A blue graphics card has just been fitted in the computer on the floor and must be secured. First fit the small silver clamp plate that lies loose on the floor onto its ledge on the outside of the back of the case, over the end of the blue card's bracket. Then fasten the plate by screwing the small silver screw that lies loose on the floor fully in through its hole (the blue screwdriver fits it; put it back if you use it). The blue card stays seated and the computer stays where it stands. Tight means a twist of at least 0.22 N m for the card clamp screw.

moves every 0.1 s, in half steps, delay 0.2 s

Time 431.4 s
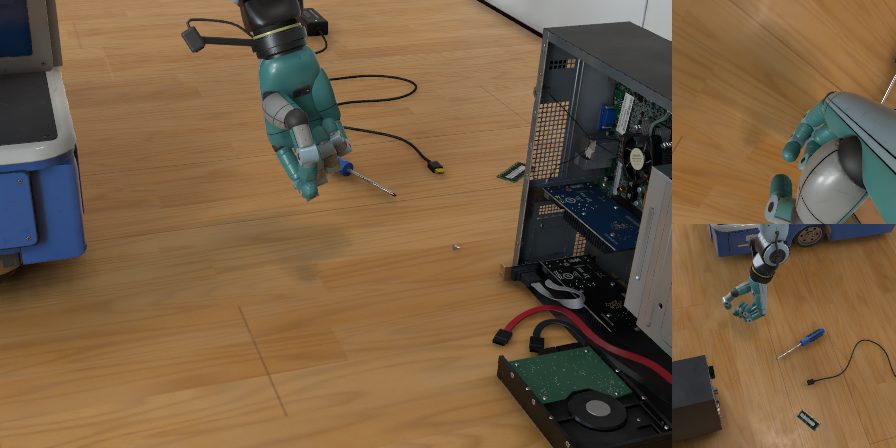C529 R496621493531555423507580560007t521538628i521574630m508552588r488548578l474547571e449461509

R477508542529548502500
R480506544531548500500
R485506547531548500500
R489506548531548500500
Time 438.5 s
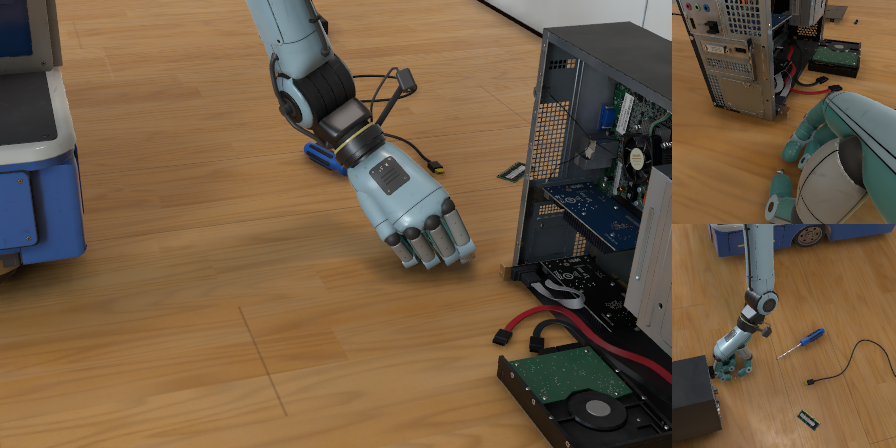C529 R541645500551584521538500407007t521538628i521574630m508552588r488548578l474547571e448504501

hold
hold
hold
hold
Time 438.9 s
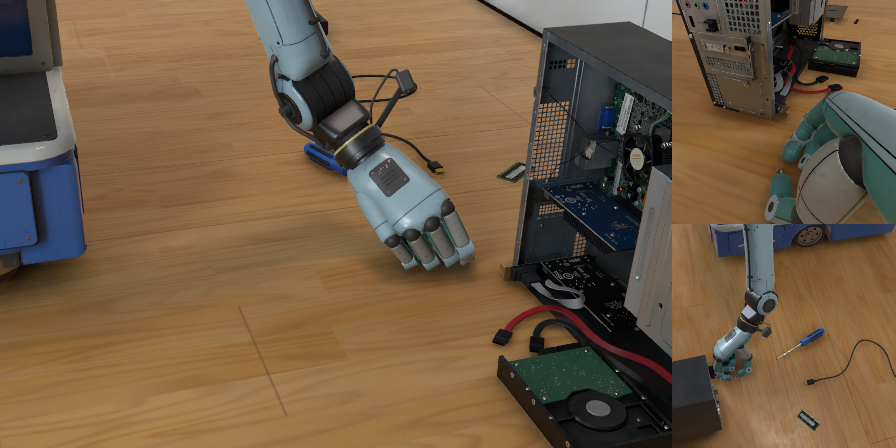C529 R541646500551584521538500407007t521538628i521574630m508552588r488548578l474547571e448504501

hold
hold
R498500499
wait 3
Rt500501500i500498500
Rt500505500i501495500
hold
Ri501495500
Rt500503500i500495500
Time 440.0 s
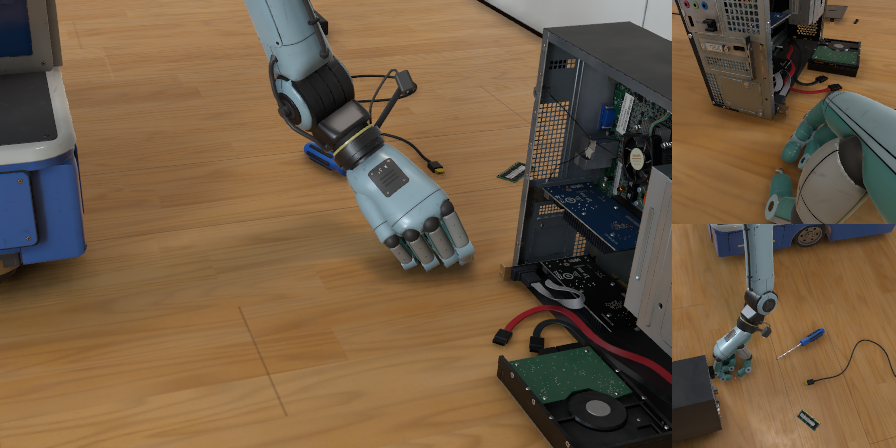C529 R541646500551584521538500407003t521540628i522571630m508552588r488548578l474547571e448504501

Ri500495500
Rt500503500i500495500
Rt500504500i501495500
Rt500504500
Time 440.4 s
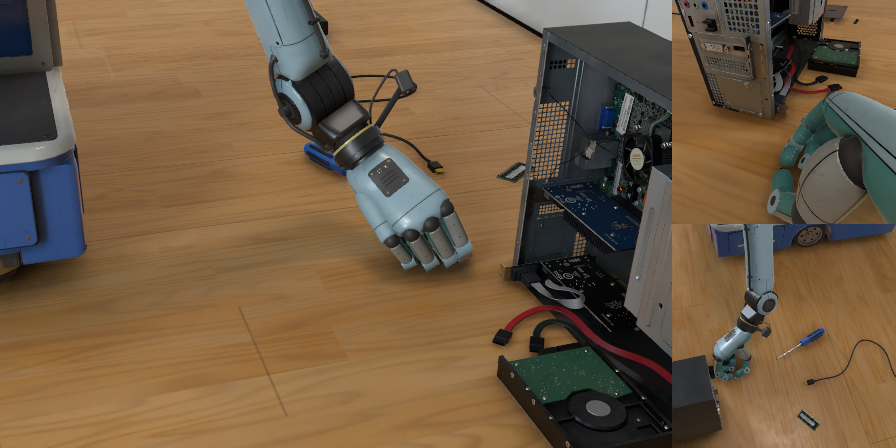C529 R541646500551584521538500407000t521544628i522565630m508552588r488548578l474547571e448504501

Rt500500499i500499499
Rt500502498i500497498m500500499r500500499l501500499
Rt501504497i501496497m500500496r500500496l501500497
Rt500503498i500497498
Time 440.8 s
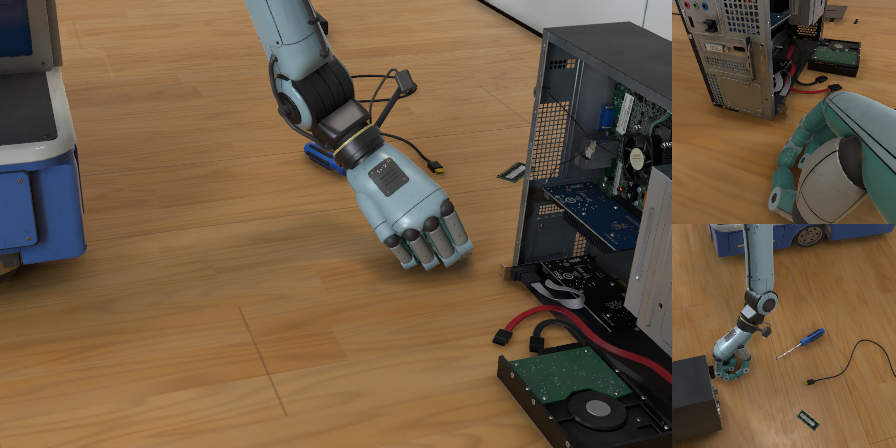C529 R541646500551584521538500407000t521545629i522564631m508552588r488548578l474547571e448504501

Rm500500496r500500496l500500497
Rt500503499m500500496r500501497l500500497
hold
R500496500l500501498
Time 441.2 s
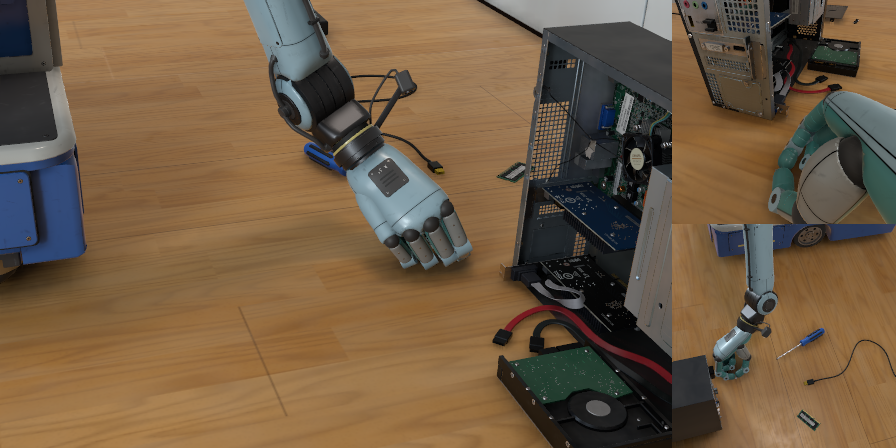C529 R541646500551584521538500407000t521545628i522563630m508552584r488548574l475547567e448504501

R500492500499498502500
R497490498496490510500
R495488497491480518500
R493490496488474523500e528456489
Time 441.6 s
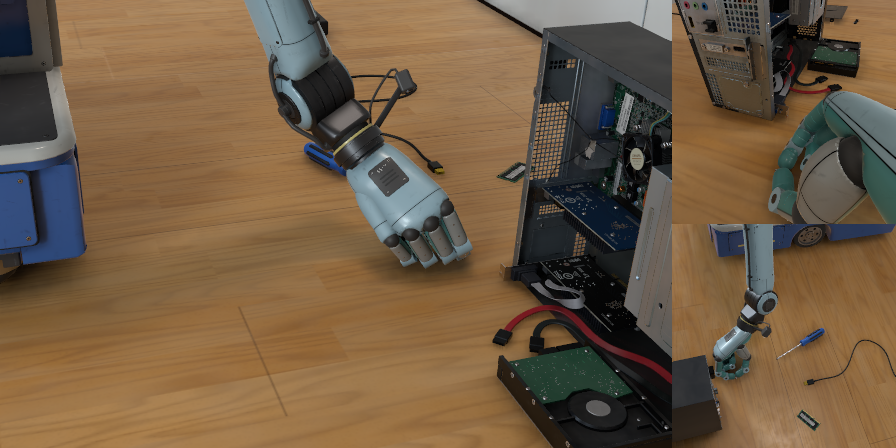C529 R541645500550584521538500408000t521545629i522563630m508552581r488549572l474548565e449503501

R494490494486470527500e531456488
R494494494485468528500
R494494494482468529500
R495494497480466528500
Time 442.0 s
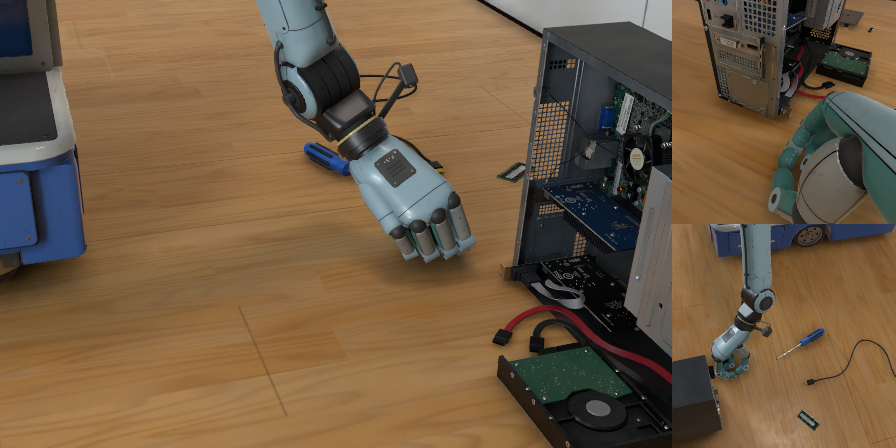C529 R539644500537590521550499413000t521545629i522563630m508552581r488549572l474548565e453496500

R492496498480468528500
R493496496480468525500
R495496497480468525500
R493496496478466524500
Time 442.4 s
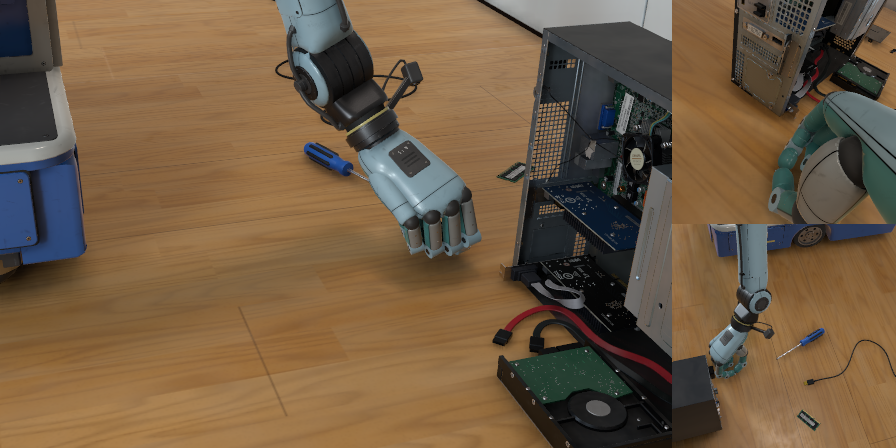C529 R538644499520597516564499423000t521545629i522563630m508552581r488549572l474548565e459491500

R492496498476466523500
R492496498475468522500
R492498498474468519500
R494498499474468519500
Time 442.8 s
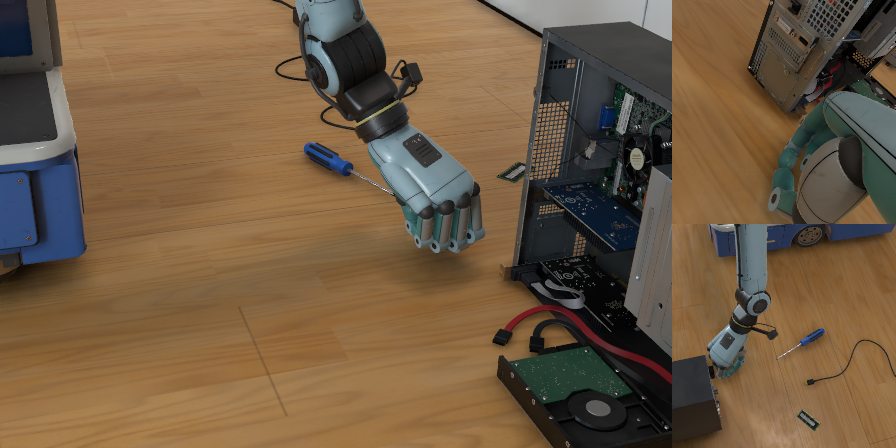C529 R536643498506600507577500436000t521545629i522563630m508552581r488549572l474548565e463487500

R491498499472468518500
R491498499471468517500
R491498499470468514500
R491500499471468513500
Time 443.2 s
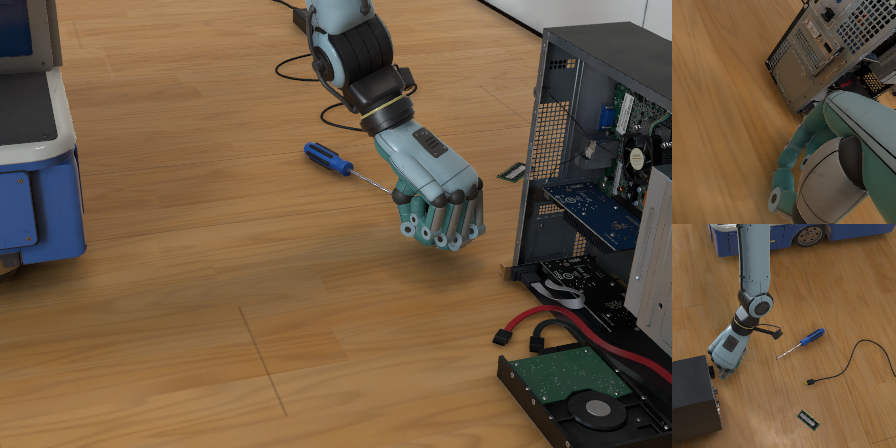C529 R534643497496600493587500450000t521545629i522563630m508552581r488549572l474548565e466486502

R490500501471466513500
R490502501469468512500
R490500501468468511500
R490500501469468509500
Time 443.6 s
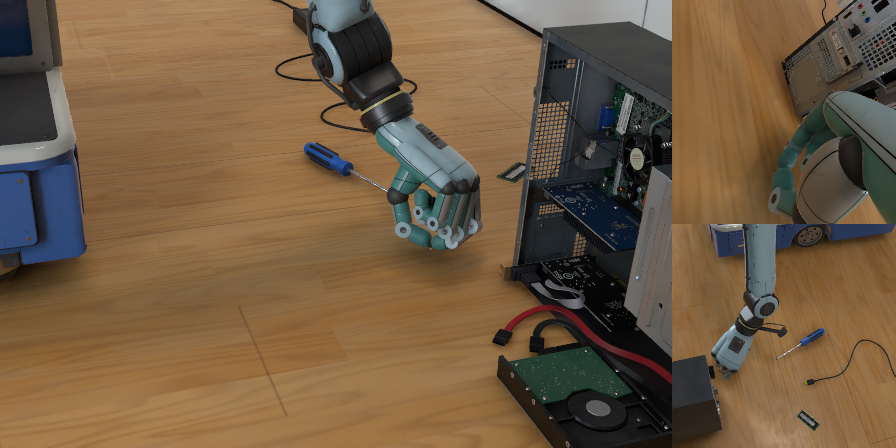C529 R532643496491597476594500466000t521545629i522563630m508552581r488549572l474548565e466487505

R488502500468468506500t501503498i501498499
R490502501469468504500
R488502500467468503500
R487504499467466503500
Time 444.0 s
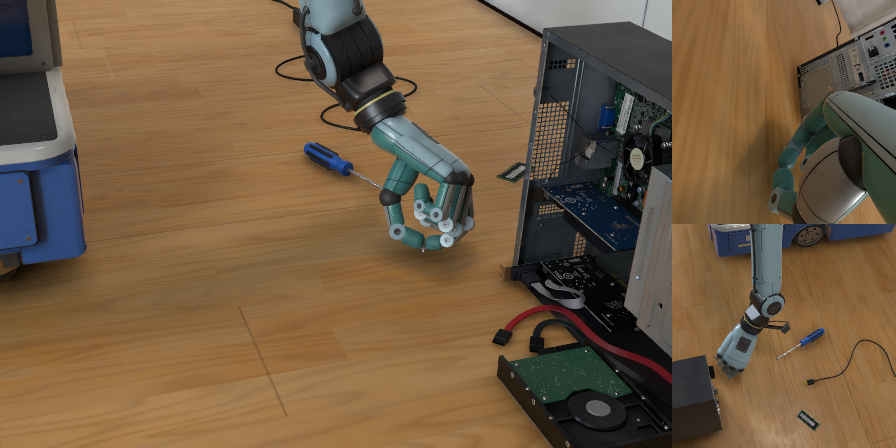C529 R531643495493591459598500483000t521545628i523563630m508552581r488549572l474548565e464489508

R486504501467466501500i500497499r500500499
R487504499467466501500t500504498m500500499r500501499
R487502499468468499500m500500498r500501498l501500499
R487504499467468496500t500505498i500496498m500501497l500500498
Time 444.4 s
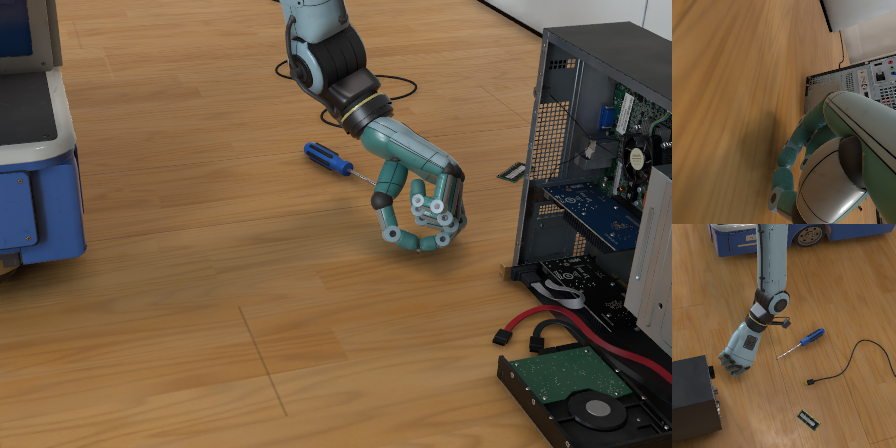C529 R529643495500582443600500500000t521545628i523563630m508552581r488549572l474548565e462492511

R486504501470470496500r500501498l500501498
R490502501477476495500m500501498r499501498
Rt501504498
Rt501503498i501497498m500499500r500499500
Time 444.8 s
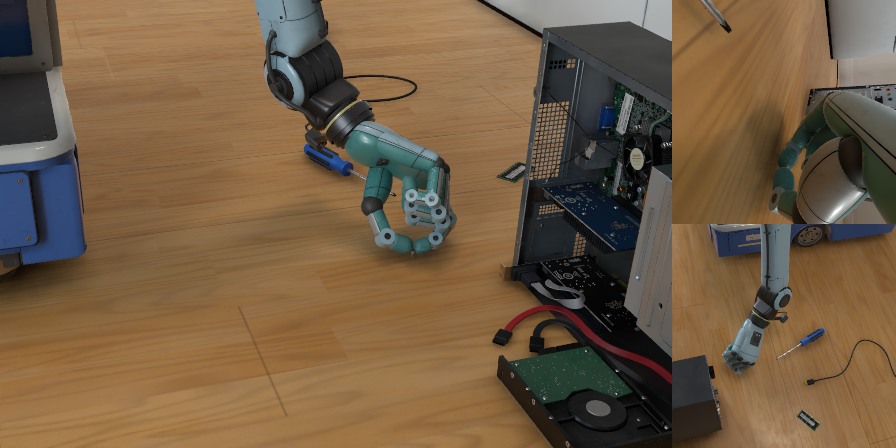C529 R528643494512571431599500517000t521545628i522563631m508553578r488550570l474549563e458496513

Rm500499502r500499502l501499501
Rl501499502
Rm500500502
R500500500
